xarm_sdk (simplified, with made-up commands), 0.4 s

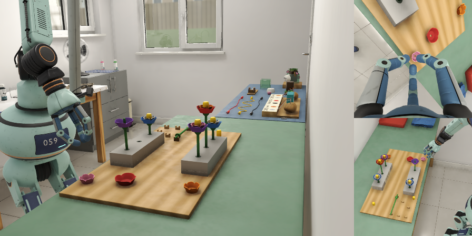R 490 -123 123, 43 18 -89, 73 -64 22, 17, tips 0 -16 147, 15 9 147, -15 8 147. Base. Camera 1316 -598 406, -67 70 -25, 73 68 -3
arm.set_servo_cartesian([489.8, -122.5, 122.5, 165.9, -23.8, 54.6])
arm.set_gripper_position(104)
arm.move_thumb(0.0, -16.5, 146.9)
arm.move_index(14.6, 8.6, 147.3)
arm.move_middle(-14.5, 8.3, 147.0)
base.move(0.0, 0.0, 0.0)

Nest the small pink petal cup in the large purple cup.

arm.set_servo_cartesian([498.9, -160.4, 84.8, 166.1, -22.5, 48.0])
arm.set_gripper_position(105)
arm.move_thumb(0.0, -16.6, 146.9)
arm.move_index(14.7, 8.6, 147.2)
arm.move_middle(-14.7, 8.2, 147.0)
